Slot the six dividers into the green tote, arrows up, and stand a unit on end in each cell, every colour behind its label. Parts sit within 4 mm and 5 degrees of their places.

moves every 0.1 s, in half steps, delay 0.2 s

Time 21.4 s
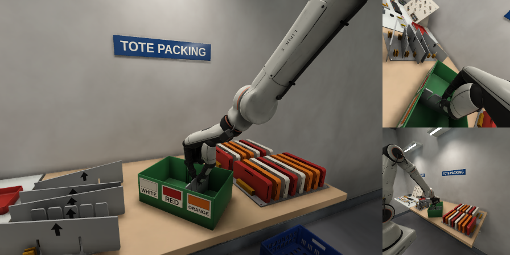C514 R506574385496599510419491558000t522556676i525575678m509564589r485561579l469560572e577436307

hold
hold
R502498500
hold
hold
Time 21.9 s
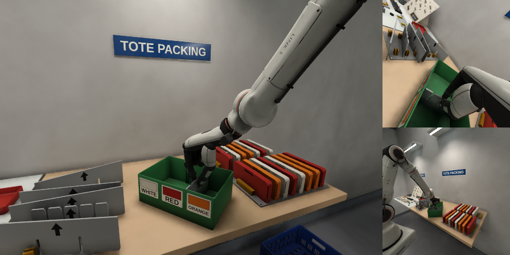C514 R506576385495599510419490558000t522556676i525575678m509564589r485561579l469560572e577437309

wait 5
Rt503511497i501489496
Rt501504499i500496499r501500500l499500500
Rt500499500i500501500
Rt500499500i500501500
Rt500498500i500502500
Rt500498500i500502500r499500500l501500500
Rt500497500i500503500
Ri499503500m500500502r499499501l501499501
Ri499504500m500497505r500500505l502497506
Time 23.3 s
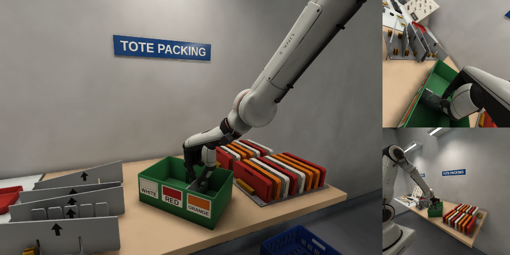C514 R506576385496599510419491558000t522553676i524578678m509564589r486561579l468560572e577437309

Ri499503500m500498510r500498505l501498505
R502496498t500499500i499502500m500500507r500497509l501498508
R502480498i499501500m500500504r500498507l500500505
R500464498t499498501i499502500m500500503r500501505l500501504
R500456498500500498500m500500503r500500503l501500502
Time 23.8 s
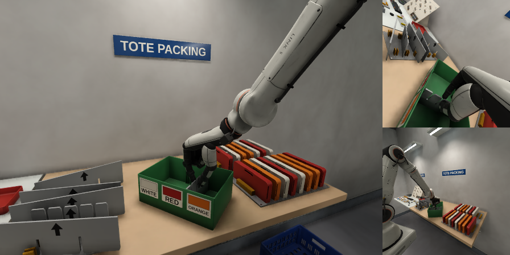C514 R506575385496599510419491558000t522551676i523583678m509562599r486558588l469556580e577437308

R500456498498500498500m500500503
R500458498t500499500m500500503r500499502l501499501
R498464498496502497500m500500503r500499502l500499501
R494468497494502497500l500499501
R492470497494502497500m499500502
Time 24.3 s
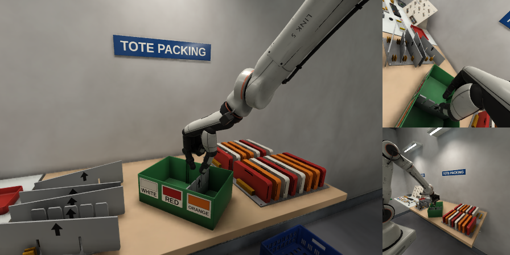C514 R506564385497600509419492558003t521548677i522585678m509561603r486558593l470556583e581433302

R495472495495502495500l501500501
R494470497497502495500
R487472494495504495500
R477474490493508495500
R474474487493510495500
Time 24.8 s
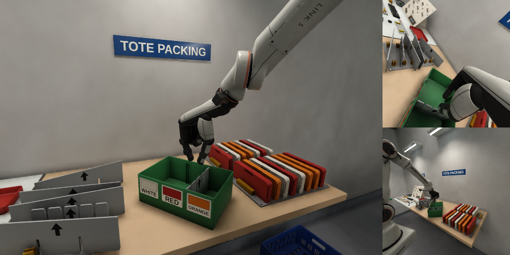C514 R504557384500600505420497560004t521548677i522585678m508561606r486557594l470555585e583432298

R472474487493508495500
R466476484493510493500
R451478478493516493500
R440478474495518493500
R428478468497522493500
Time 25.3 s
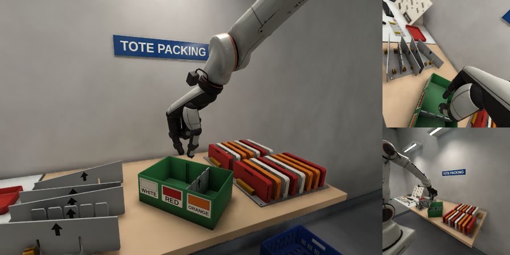C514 R496550380506600498426506567004t521548677i522585678m508561606r486557594l470555585e580432297

R419482460502526498500
R414488455508526503500
R416492456513526508500
R420496456516526513500
R415498453516526515500
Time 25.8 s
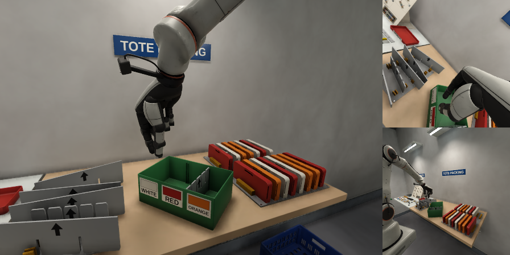C514 R473546370508600497444507583004t521548677i522585678m508561606r486557594l470555585e571435297

R409502452514528513500
R407508452509530510500
R408516454503528507500
R410526457499526504500
R414536459500526502500
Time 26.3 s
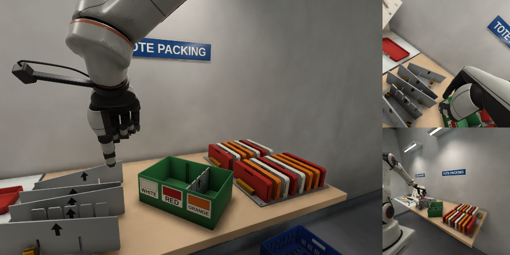C514 R448547357499600508469492595004t521548677i522585678m508561606r486557594l470555585e555441293

R429552466500522502500
R448562473500516502500
R472558485500508502500
R491544494500502502500
R502522500
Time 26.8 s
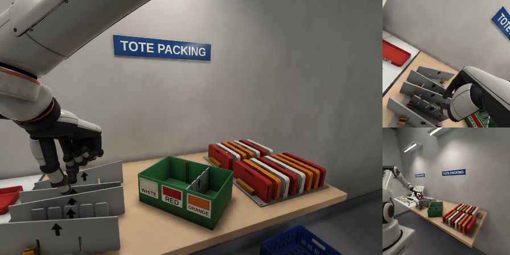C514 R428560348500600508489493599004t521548677i522585678m508561606r486557594l470555585e532458292

R504506501500500502500
hold
hold
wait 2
R504496501
R506496503
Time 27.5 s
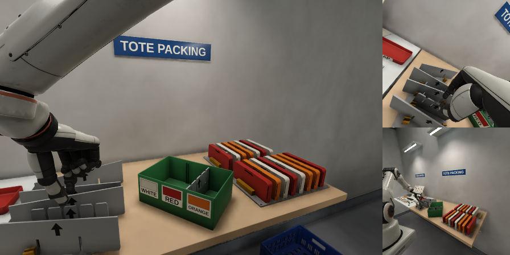C514 R427565348499600507490492599004t521548677i522585678m508561606r486557594l470555585e529462292

hold
hold
R502500498
R502512498
R504524501
R504528503
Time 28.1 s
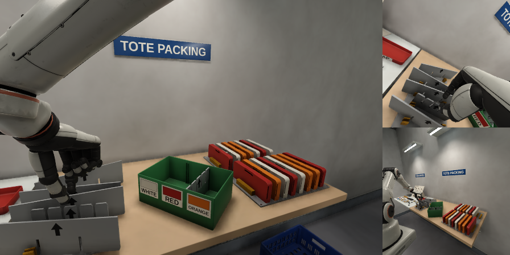C514 R427565348499600507490493599004t521548677i522585678m508561606r486557594l470555585e530462292

R504524501
R502522500
R502518500
R502516500
R504514499
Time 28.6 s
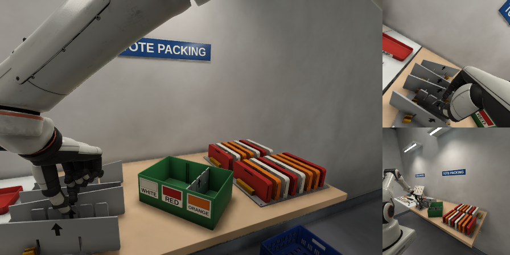C514 R428572348499600507490493599004t521548677i522585678m508561606r486557594l470555585e528464293

R504508499
hold
R502498500
Rt500503500i500498500
Rt500505500i500496500
Rt500505500i500495500
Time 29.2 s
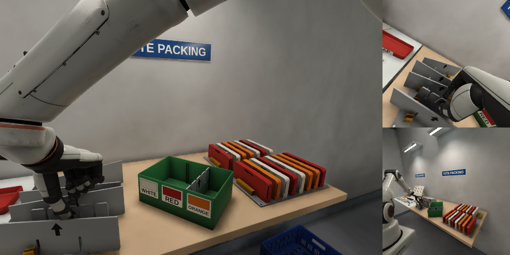C514 R428576348499600508490492599004t521548677i522585678m508561606r486557594l470555585e527466293

Rt500505500i501495500
Rt500505500i501495500
Rt500505500i501495500
Rt500501500i500498500
Rt501506497i501493497m500500498r500500498l500500499
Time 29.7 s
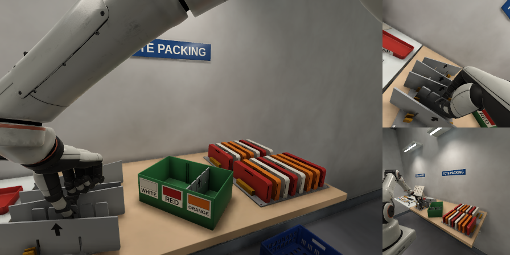C514 R428576348499600507490492599000t521555677i523578678m508561606r486557594l470555585e527466293

Rt501513495i502487495m501499495r500500496l501500496
Rt502518493i503484493r500500496
R502492498m500500495r500500496l501501496
R502470498m500500495r500500496l501501496
R504442501m500500495r500500496
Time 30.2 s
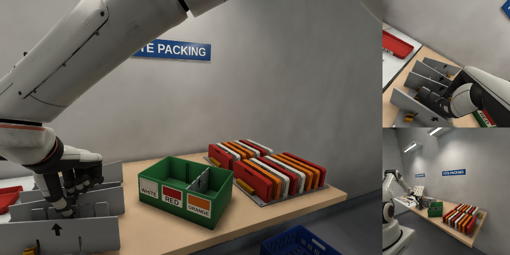C514 R428576348499600507490492599000t522557676i524576678m509561601r486557591l470556581e526466293

R506416503i502484494m500500496r500501496l500501497
R509402506500498500500m500500496r500501496l500501497
R522400516500492500500m500500496r500501496l500501497
R536406526500486500500
R552422539500480498500m500501497r499501497l500501498
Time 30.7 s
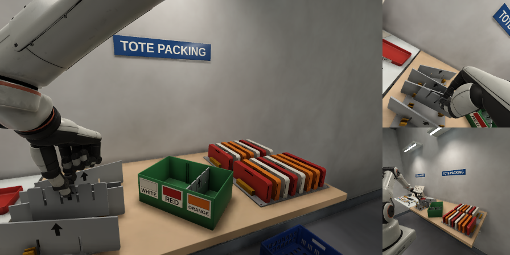C514 R428559349499600508489492599000t521557676i523576678m509561594r486557584l470557576e532459292

R565434549500476498500
R574450557500472498500m500502498r499502498l500501498
R577460560500470500500
R579470562500470500500
R581476562502470498500r500502499
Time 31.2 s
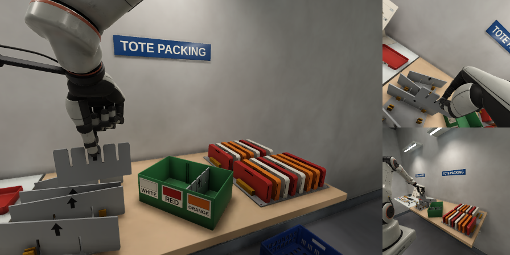C514 R442540360498600508469492595000t521557676i523576678m509563590r486559580l469559573e551443294

R583484563502468498500
R579490560500470500500
R572494555500474500500
R561496547502476500500
R558500542502478498500
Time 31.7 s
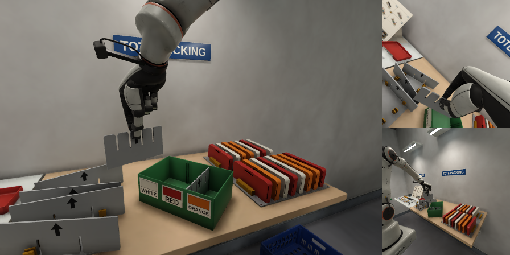C514 R464535377497600508442492581000t521557676i523576678m509564590r486561579l469559572e570435296

R552504539500482498500
R547510534500482500500
R547512534500482500500
R545518534502484500500
R543536534502484500500
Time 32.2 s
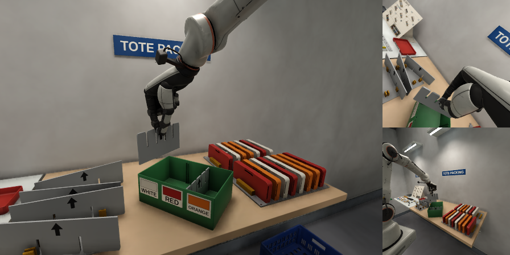C514 R478536389496600508427492567000t521557676i523576678m509564590r486561579l469559572e576434299

R534548526500486500500
R520548512
R508532501
R502512498
hold
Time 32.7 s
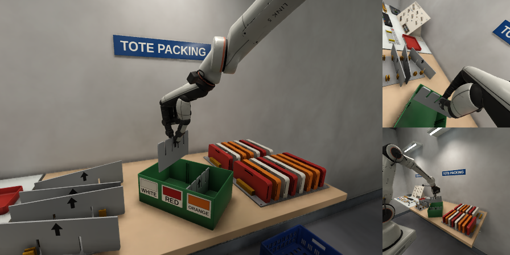C514 R487546397494600507419491558000t521557676i523576678m509564590r486561579l469559572e576436305

hold
hold
R500498498500498498500
hold
R501498496
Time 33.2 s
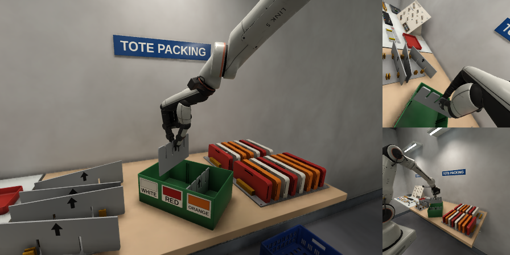C514 R487548397495600508419491558000t521557676i523576678m509564590r486561579l469559572e576436306

hold
hold
hold
R504506501502498500500
R506514501504496501500
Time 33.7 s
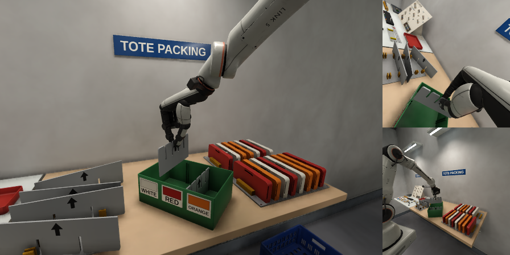C514 R487548396495600508418492557000t521557676i523576678m509564590r486561579l469559572e576436306

R504516499
R502512498
R501506496502500500500
R499502494
R499500494
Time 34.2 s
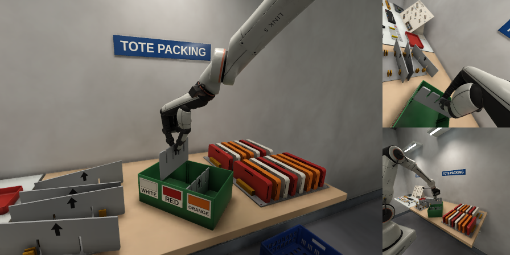C514 R487552397495599509417491555000t521557676i523576678m509564590r486561579l469559572e575437307

R500502498498500502500
R504502503493500503500
R507502507493500505500
R507500507495500505500
R505500505
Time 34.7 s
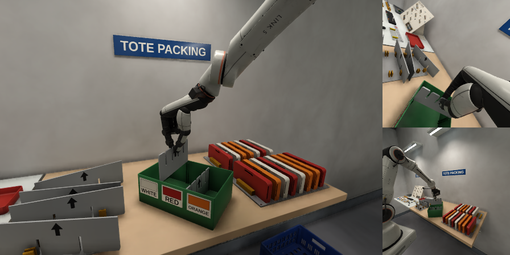C514 R487553396494600507417491556000t521557676i523576678m509564590r486561579l469559572e575437308

R504498501498500502500
hold
R502498498
hold
hold
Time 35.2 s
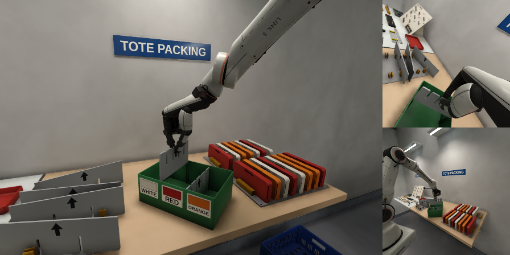C514 R488553397491600505418490556000t521557676i523576678m509564590r486561579l469559572e575438309

R502498498500500498500
hold
R502500500
R502504500
R502508498
R502508498
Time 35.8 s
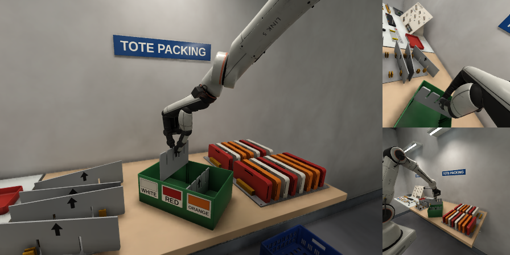C514 R488554397493600505418491556000t521557676i523576678m509564590r486561579l469559572e575438310

R502504498
hold
hold
R502518498
R502540498
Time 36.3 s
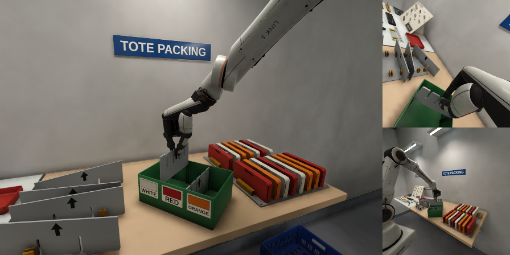C514 R488556397493600505418491556000t521557676i523576678m509564590r486561579l469559572e574438310

R500554498
R500552500500498500500
R502552498
R502544500
R502532500
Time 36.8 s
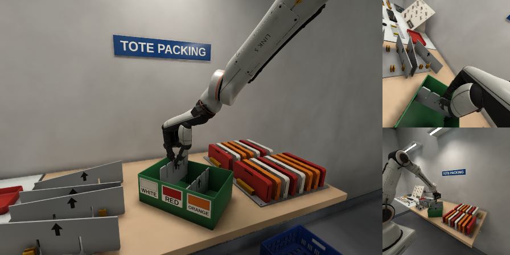C514 R488567397493600504417492555000t521557676i523576678m509564590r486561579l469559572e571441315

R502520498
R502514498
R502512498
hold
R502502498
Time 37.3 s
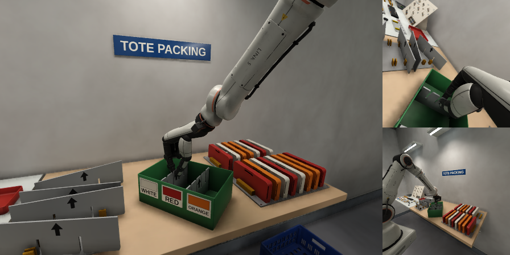C514 R488575397493600504417491555000t521557676i523576678m509564590r486561579l469559572e568445319

hold
hold
R502498498
hold
hold
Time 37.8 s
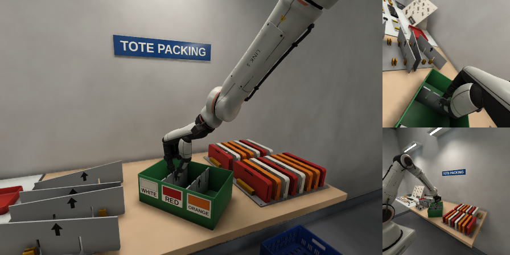C514 R488576397492600505417491555000t521557676i523576678m509564590r486561579l469559572e568445320

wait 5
Rt501511497i502488496
R502500498t500503499i500497499
R500502498t500499500i500501500
Rt500499500i500501500r501500500l499500500
Rt500498500i500502500
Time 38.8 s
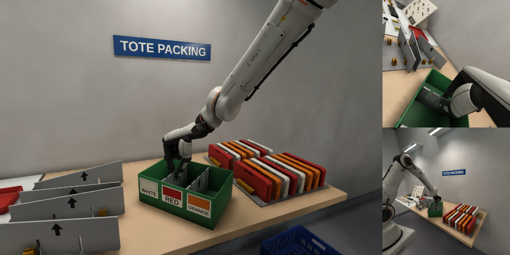C514 R488576397492600505417491555000t521556676i523577678m509564590r486561579l469559572e568445319

R502500500i500502500
Rt500497500i499504500r499500500l501500500
hold
Rt500497500m500501504r500497504l502497503
Ri500502500m500500507r500497509l501497508
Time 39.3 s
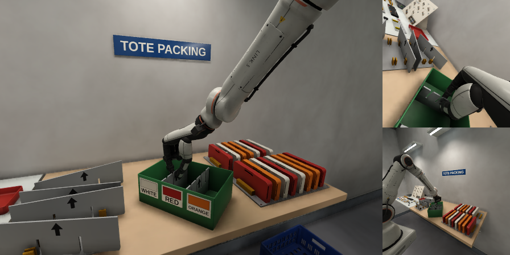C514 R488577397493600504417491555000t521553676i523580678m509564590r487561579l468559572e567445320

R502494498m500496508r500498506l501498506
R502478498t501499500i500501500m500498509r499499504
R502460498t501498500i500502500m499502505r500500503l500501504
R500448498m499502505r500500503
R495444495498502500500r500500503l500500504
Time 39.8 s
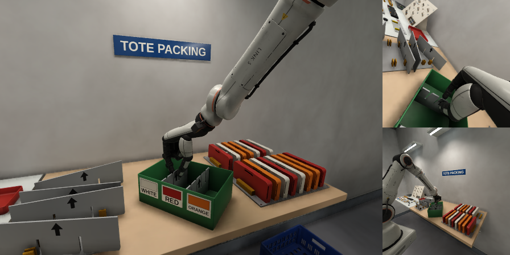C514 R488574397492600505417491555001t521550676i523583678m509561601r486557587l469556579e568444319

R482446487498506500500r500500503
R469452481500510500500i499500500m500499502r500500503l501499501
R463466478500512500500r500500503l501499501
R465478478500510500500
R469484479500510500500
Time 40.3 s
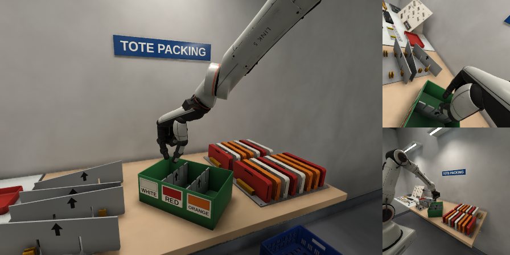C514 R482560394493600504420492560003t522549676i522585678m509562605r486557593l469556584e571440311

R469482481500510500500
R467484478500510500500
R467486478500510500500
R467488480500510500500
R467490480500510500500
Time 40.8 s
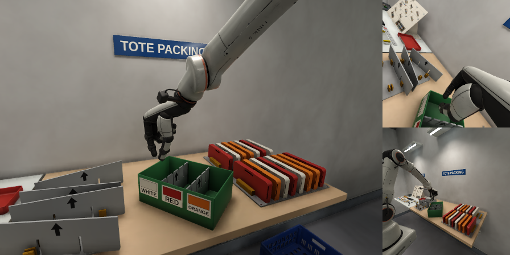C514 R473556389494600505426492567003t522549676i522585678m509562605r486557594l470555584e568439307

R467492478500510500500
R462490475500512502500
R450490469500516500500
R439488463500518500500
R430488460500522500500
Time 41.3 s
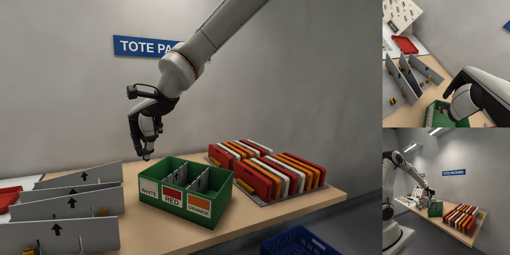C514 R463554383494600505434493575003t522549676i522585678m509562605r486557594l470555584e564440305

R422488455500524500500
R417494452500524500500
R415498449500524500500
R419506450502524500500
R419514452502524500500
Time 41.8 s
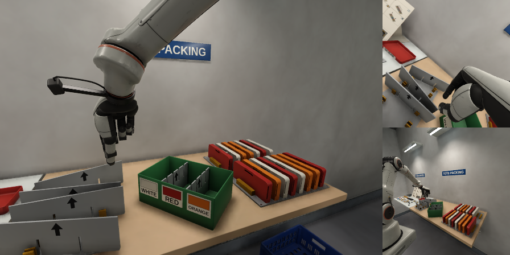C514 R441552371496600505452493587003t522549676i522585678m509562606r486557594l470555584e551445301

R432530460500520502500
R448542469500516502500
R471546481
R486542489500502502500
R498526498
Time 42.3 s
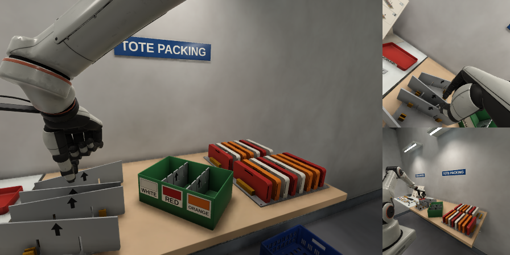C514 R422560360498600506470493595003t522549676i522585678m509562606r486557594l470555584e533460298

R502508500
R504498501500500500500
hold
hold
hold
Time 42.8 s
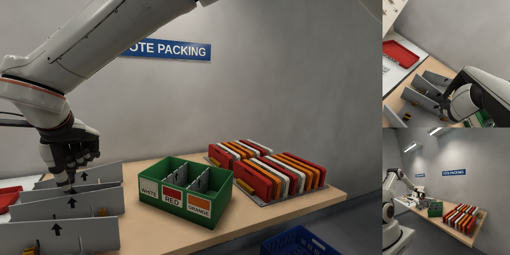C514 R421565359497600506471493595003t522549676i522585678m509562606r486557594l470555584e530463298

hold
hold
R504496501
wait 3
R502514500
R502528500
R504530501
R504522499
R504520499502500500500
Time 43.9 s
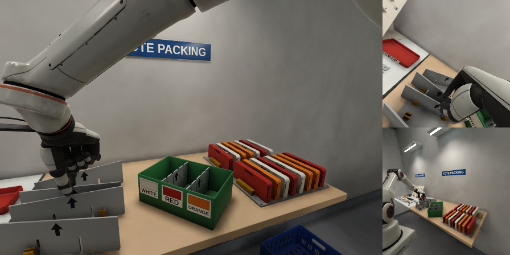C514 R421568359498600506470493595003t522549676i522585678m509562606r486557594l470555584e529465299

R502520498
R502518500
R502514500
R502508500
hold
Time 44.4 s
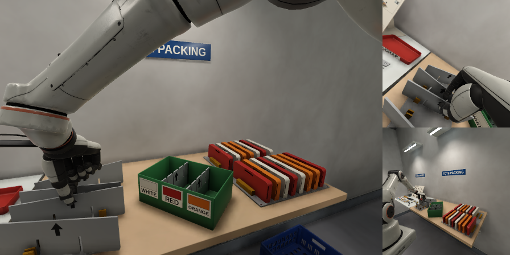C514 R421574359498600507470493595003t522549676i522585678m509562606r486557594l470555584e527467299

hold
Rt499501500i500498500
Rt500504500i501496500
hold
Rt500503500i500496500
Rt500503500i500496500
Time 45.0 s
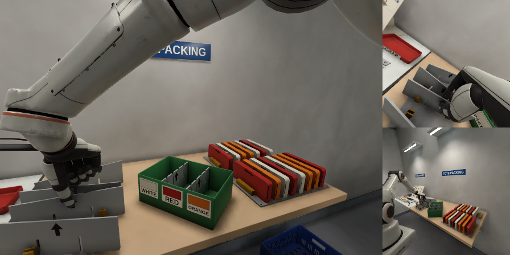C514 R421576360498600507471492595001t521550676i523583678m509562606r486557594l470555584e527468299

Rt500503500i500496500
Rt500503500i501495500
Rt500501500i501495500
Rt500505498i501495498m500500499r500500499
Rt501512496i502489495m500499495r500500496l501501497
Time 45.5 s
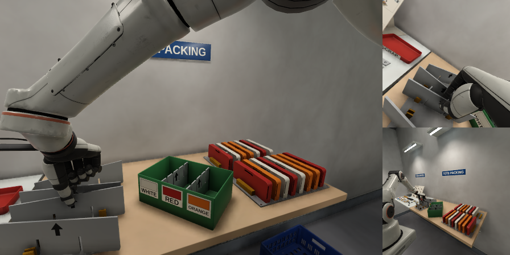C514 R421576360498600507471492595000t522555676i523577679m509562606r486557594l470555584e527468299

Rt502517494i503485493l501501496
Ri502485494m500500495r500500496
Rm501500495r500500496l501501496
Rr500500496
R502492498m500500496r500501496l500501497
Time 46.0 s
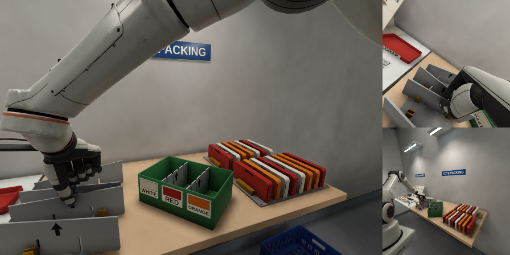C514 R421576360498600507471492595000t522556676i524575678m509561600r486557590l470556581e527468299

R502470498m500500496r500501496l500501497
R504444501
R506416501m500500496r499501496l500501497
R510404502500504500500
R523400506500508500500m500501497r499501497l500501498
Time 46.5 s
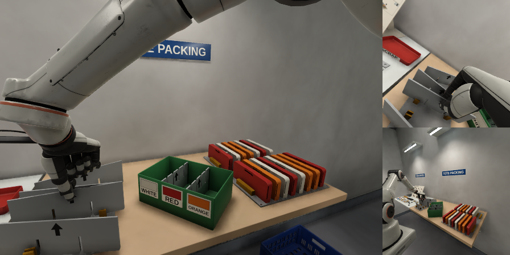C514 R421570359497600507471492595000t522556676i523575678m509561594r486558583l470558575e528465299

R539408511498514500500
R558420518498520498500m500502498r500502499
R571432522500526498500
R583446524500530498500
R591458525501532496500
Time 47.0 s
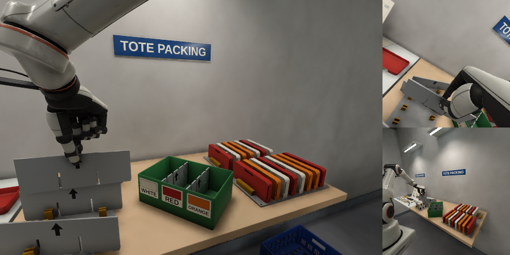C514 R429546362498600507481493598000t522556676i523575678m509563590r486559580l469559573e537455297

R595470528501534496500
R596478530501536496500
R598484531501538496500
R599490529499536496500
R598496531499536496500
